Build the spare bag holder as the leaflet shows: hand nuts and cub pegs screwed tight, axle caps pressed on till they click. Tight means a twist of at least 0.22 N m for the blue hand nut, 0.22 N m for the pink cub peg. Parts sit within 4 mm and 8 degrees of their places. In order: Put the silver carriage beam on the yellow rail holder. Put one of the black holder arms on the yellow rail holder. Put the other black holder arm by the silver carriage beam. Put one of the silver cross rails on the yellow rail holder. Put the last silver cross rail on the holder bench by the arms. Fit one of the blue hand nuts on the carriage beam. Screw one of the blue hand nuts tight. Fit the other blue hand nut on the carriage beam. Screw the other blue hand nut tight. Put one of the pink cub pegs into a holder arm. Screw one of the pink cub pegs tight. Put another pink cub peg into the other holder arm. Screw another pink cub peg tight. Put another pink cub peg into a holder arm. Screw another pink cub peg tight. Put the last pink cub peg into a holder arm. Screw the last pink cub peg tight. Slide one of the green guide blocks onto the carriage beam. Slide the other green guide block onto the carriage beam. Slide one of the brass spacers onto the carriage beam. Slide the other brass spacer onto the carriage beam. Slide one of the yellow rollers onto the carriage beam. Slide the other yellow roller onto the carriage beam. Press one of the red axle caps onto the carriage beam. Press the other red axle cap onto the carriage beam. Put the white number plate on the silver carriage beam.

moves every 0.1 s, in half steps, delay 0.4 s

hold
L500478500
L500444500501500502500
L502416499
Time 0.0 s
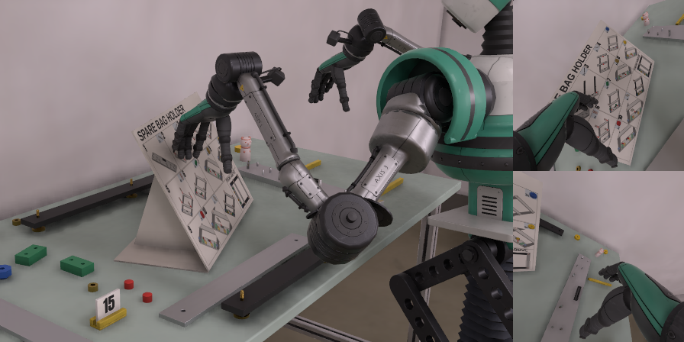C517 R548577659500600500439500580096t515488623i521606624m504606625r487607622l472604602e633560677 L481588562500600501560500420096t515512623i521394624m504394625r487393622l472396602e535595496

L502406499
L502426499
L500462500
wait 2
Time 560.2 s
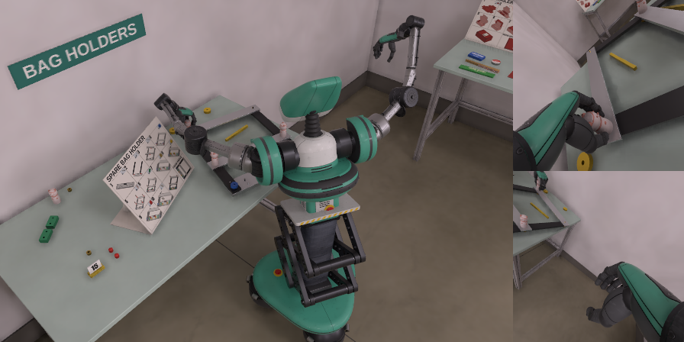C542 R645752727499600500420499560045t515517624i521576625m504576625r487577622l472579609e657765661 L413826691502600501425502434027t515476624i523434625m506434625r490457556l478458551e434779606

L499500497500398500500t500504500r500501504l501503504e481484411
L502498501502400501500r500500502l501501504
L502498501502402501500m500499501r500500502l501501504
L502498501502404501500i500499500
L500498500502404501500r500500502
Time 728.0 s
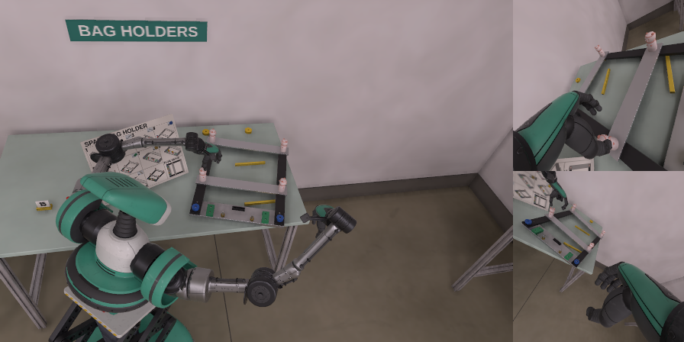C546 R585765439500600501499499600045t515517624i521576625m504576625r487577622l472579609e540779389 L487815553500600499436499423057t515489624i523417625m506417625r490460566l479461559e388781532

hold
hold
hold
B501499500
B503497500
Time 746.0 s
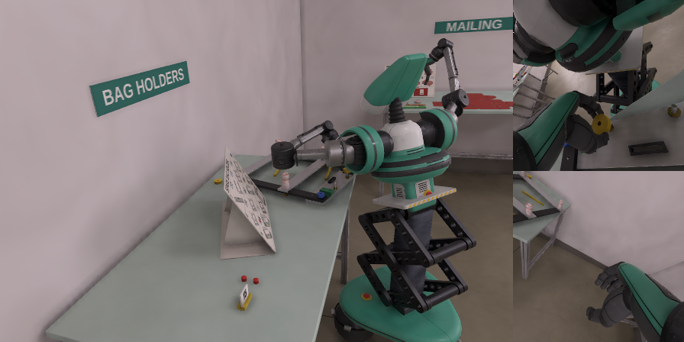C523 R716600757499600500414499550045t515517624i521576625m504576625r487577622l472579609e735614693 L595673644502600498407503536032t515476624i524429625m506429625r490457556l478458550e516632596

hold
hold
L500508500
L500516500
L500520500
L500518500
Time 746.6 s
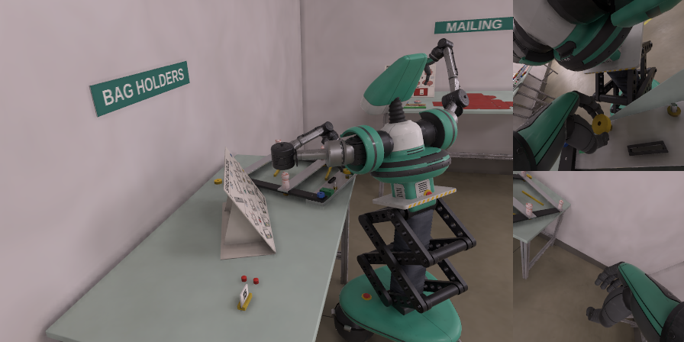C523 R716600757499600500413499550045t515517624i521576625m504576625r487577622l472579609e735614693 L595674644502600498407503536032t515476624i524429625m506429625r490457556l478458550e516633596

L500514500
hold
L500502500
Lt502486497m500507498
Lt502487497
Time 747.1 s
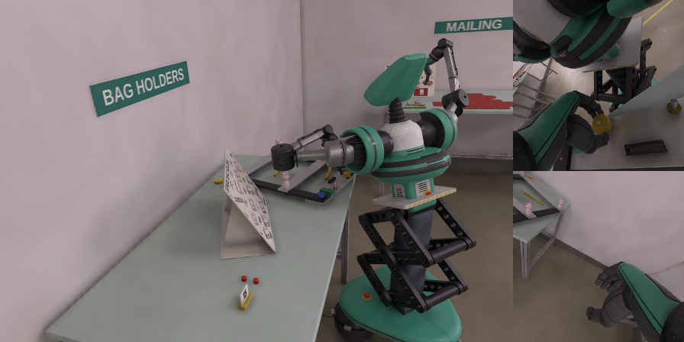C523 R716600757499600500413499550045t515517624i521576625m504576625r487577622l472579609e735614693 L595679644503600498407503536032t515476624i524429625m506429625r490457556l478458550e516634596

Lt502486497
Lt501490498i499506499m500505498
L500502500502500501500t500497500i500502500m500502500
L501500498504500502500t500501500i500499500m500499500
Lt500501500i500499500m500498500
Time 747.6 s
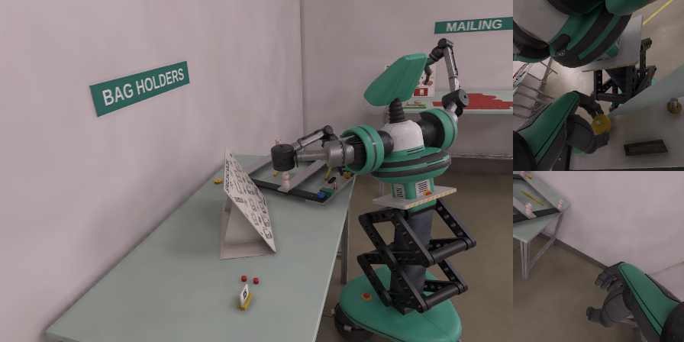C523 R716600757499600500413499550045t515517624i521576625m504576625r487577622l472579609e735614693 L595679644503600498407503536032t515476624i524429625m506429625r490457556l478458550e516634596

L500498500t500501500i500498500m500498500
L500486500t500502500i500497500m500497500
L500470500t500506500i500494500m500495500r500501501l500501501
L500446500t500511500i500490500m500491500r500501502l501503503
L502424501i500493500m500492500r500502506l500501504e502470510
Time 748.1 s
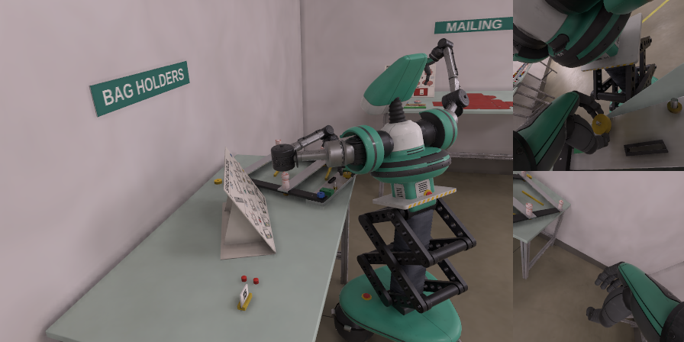C523 R716600757499600500414499550045t515517624i521576625m504576625r487577622l472579609e735614693 L595679644502600500407502536036t515478624i524428625m506427625r490457556l478458550e516634595

L500404500i500496500r500501504l501502504e503462512
L500390500501500503500r500503504l501501505e503460517
L501384498504500511500r500501505e506456529
L503384499506498520500i500499500l500500503e511446543
L500384500507496528500r500499503l500500502e515434544
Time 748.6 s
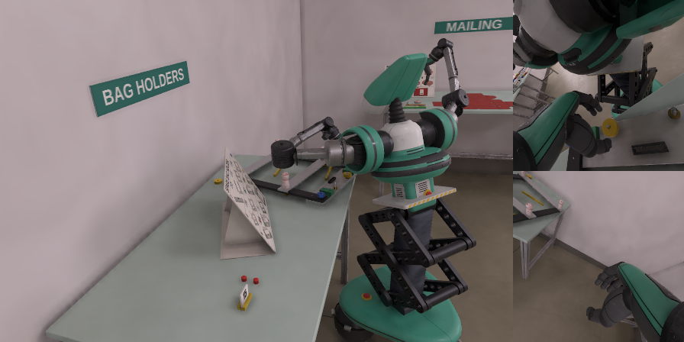C523 R716600757499600500413499550045t515517624i521576625m504576625r487577622l472579609e735614693 L595667644502600500407502536056t515488624i524418625m506418625r490459560l478460554e516631596

L493384501509492528500e521430536
L478388501509484528500e520436523
L458396505506474525500e517446506
L434412509502462519500e508464484
L414430513501450512500e498484466
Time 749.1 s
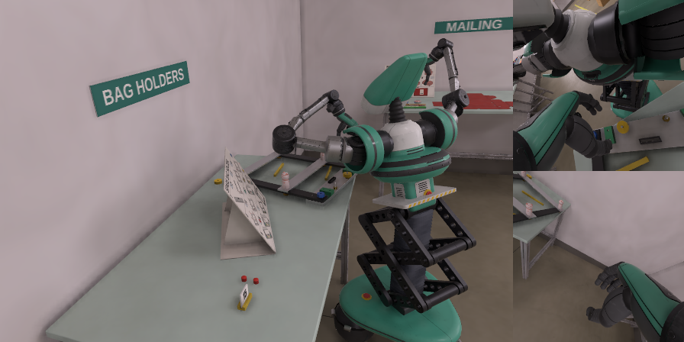C523 R716600757499600500414499550045t515517624i521576625m504576625r487577622l472579609e735614692 L594635644484599506407483533058t515490624i524417625m506417625r490460566l478461559e520614605

L398454516501442503500e489506448
L388474518501436494500e486520440
L381490517501434487500e485532433
L379496518504432486500
L378500516508432484500
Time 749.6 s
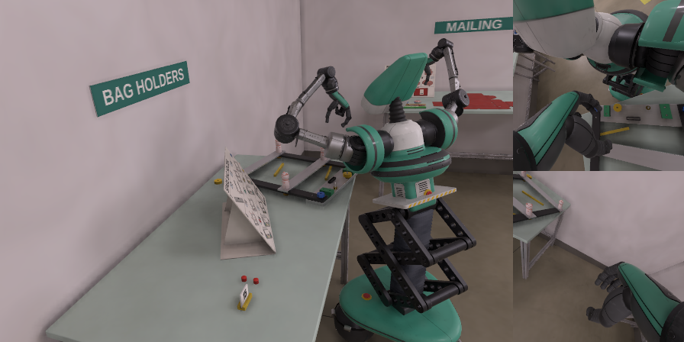C523 R716600757499600500413499550045t515517624i521576625m504576625r487577622l472579609e735614692 L579615647469595501405469504058t515490624i524417625m506417625r490460566l478461559e521607603

L378500516510434483500
L378500516515434483500
L379502514518432484500
L379502514519432489500
L380502512515432492500
